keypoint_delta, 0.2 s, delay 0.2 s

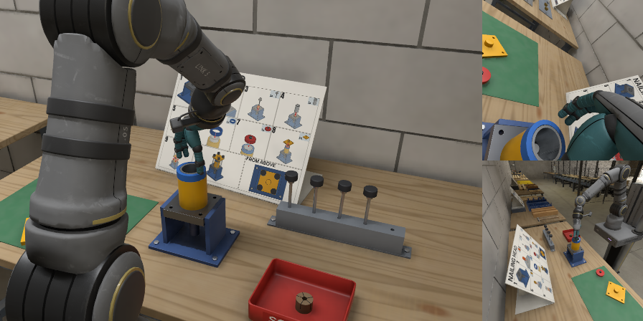R -96 408 764, 0 100 -1, -50 0 86, 66, tips 12 -1 104, 20 78 105, 5 78 105. Base. Camera 605, 0 47 88, 100 0 0

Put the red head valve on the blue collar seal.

R485496499501499506502499496t501501500i500500500m500500500 B500500500
